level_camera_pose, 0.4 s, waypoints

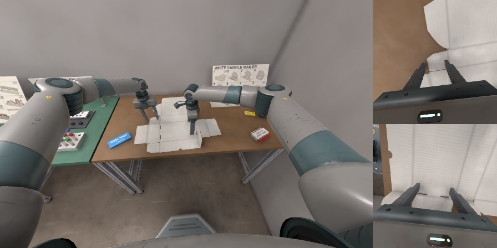R 29 617 537, 0 100 -1, -13 1 99, 100. L -240 616 614, 9 100 1, 99 -9 13, 64. Base. Head -4 47. Camera 644, 0 74 67, 100 0 0
R507654384500600499487501599100 L440654404509600501599491513064 B500500500 E500500

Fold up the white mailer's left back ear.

R507660384500600500487500599100 L440654404508600502599492513064
